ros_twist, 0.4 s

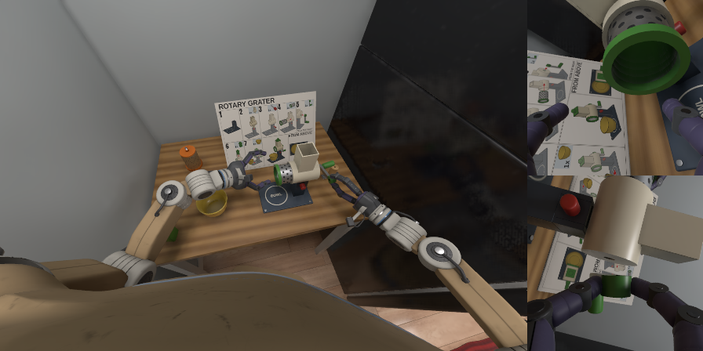R 449 -169 169, 68 73 -7, -11 19 98, 19, tips 0 -17 145, 0 19 146. L 471 65 160, 64 -68 -36, -66 -25 -70, 87, tips 0 52 146, 0 -51 147. Base. Camera 87 10 660, 57 9 -82, 15 -99 0

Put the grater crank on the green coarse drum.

right_twist: {linear: {x: 0.128, y: 0.044, z: -0.029}, angular: {x: 0.34, y: 0.42, z: -0.05}}
right_gripper: {position: 0.005}
right_thumb: {thumb_x: 0.000, thumb_y: 0.000, thumb_z: 0.000}
right_index: {index_x: 0.000, index_y: 0.000, index_z: 0.000}
left_twist: {linear: {x: 0.000, y: -0.001, z: -0.001}, angular: {x: 0.00, y: 0.00, z: 0.00}}
left_gripper: {position: 0.088}
left_thumb: {thumb_x: 0.000, thumb_y: 0.000, thumb_z: 0.000}
left_index: {index_x: 0.000, index_y: 0.000, index_z: 0.000}
cmd_vel: {linear: {x: 0.000, y: 0.000}, angular: {z: 0.000}}
